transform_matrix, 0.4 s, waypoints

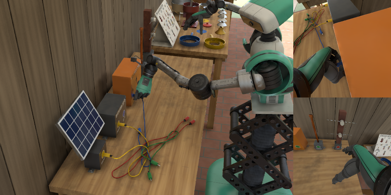R 422 -402 1085, 19 39 -90, 91 -42 1, 96, tips 15 -12 123, 21 106 124, 4 106 125, -13 107 122, -28 104 102. L 666 65 859, 41 -19 -89, 8 -97 24, 1, tips 14 -36 105, 18 -59 108, 7 -45 62, -10 -43 56, -22 -41 51. Base. Camera 279 1527 1807, 18 -83 -53, -98 -22 0
right matrix: 0.378 0.906 0.190 0.422 0.818 -0.423 0.391 -0.402 0.434 0.008 -0.901 1.085; gripper: 0.096; thumb: 0.015 -0.012 0.123; index: 0.021 0.106 0.124; middle: 0.004 0.106 0.125; ring: -0.013 0.107 0.122; little: -0.028 0.104 0.102
left matrix: 0.907 0.079 0.414 0.666 0.171 -0.967 -0.190 0.065 0.385 0.243 -0.890 0.859; gripper: 0.001; thumb: 0.014 -0.036 0.105; index: 0.018 -0.059 0.108; middle: 0.007 -0.045 0.062; ring: -0.010 -0.043 0.056; little: -0.022 -0.041 0.051
base: 0.000 0.000 0.000

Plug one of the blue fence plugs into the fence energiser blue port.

right matrix: 0.372 0.910 0.184 0.425 0.823 -0.415 0.387 -0.403 0.428 0.008 -0.904 1.083
left matrix: 0.917 0.000 0.400 0.665 0.097 -0.970 -0.224 0.065 0.388 0.244 -0.889 0.858; gripper: 0.000; thumb: 0.021 -0.058 0.091; index: 0.023 -0.035 0.092; middle: 0.007 -0.045 0.063; little: -0.021 -0.041 0.051
